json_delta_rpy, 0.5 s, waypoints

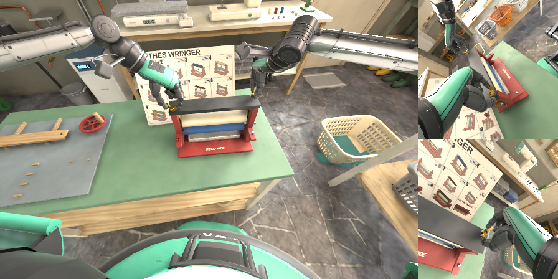R 556 -97 220, -1 1 -100, 99 15 -1, 13, tips 15 27 124, 15 66 125, 6 44 74, -10 40 66, -22 39 59. L 460 168 221, 0 1 -100, -15 99 1, 13, tips 16 -27 125, 15 -67 126, 6 -43 74, -10 -40 66, -21 -39 60. Base. Head 6 50. Camera 112 8 545, 57 7 -82, 11 -99 -1

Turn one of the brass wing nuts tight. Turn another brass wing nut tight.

{"right": {"position": {"x": 2.2, "y": -0.1, "z": 0.1}, "rotation": {"roll": -0.5, "pitch": -0.4, "yaw": -68.5}, "grip": 0.13, "thumb": {"thumb_x": 2.5, "thumb_y": 0.7, "thumb_z": 0.8}, "index": {"index_x": -0.1, "index_y": -0.1, "index_z": 0.4}, "middle": {"middle_x": -0.1, "middle_y": 0.0, "middle_z": 0.1}, "ring": {"ring_x": -0.1, "ring_y": 0.2, "ring_z": -0.3}, "little": {"little_x": 0.4, "little_y": 0.1, "little_z": -0.3}}, "left": {"position": {"x": 1.0, "y": -1.0, "z": 0.4}, "rotation": {"roll": -0.5, "pitch": 0.0, "yaw": -68.7}, "grip": 0.11, "thumb": {"thumb_x": -2.1, "thumb_y": -1.1, "thumb_z": 0.0}, "index": {"index_x": 0.4, "index_y": 2.1, "index_z": -0.3}, "middle": {"middle_x": -0.1, "middle_y": 0.0, "middle_z": 0.1}, "ring": {"ring_x": -0.2, "ring_y": -0.3, "ring_z": -0.2}, "little": {"little_x": 0.5, "little_y": 0.0, "little_z": -0.7}}, "head": {"pan": 0.1, "tilt": -0.3}}
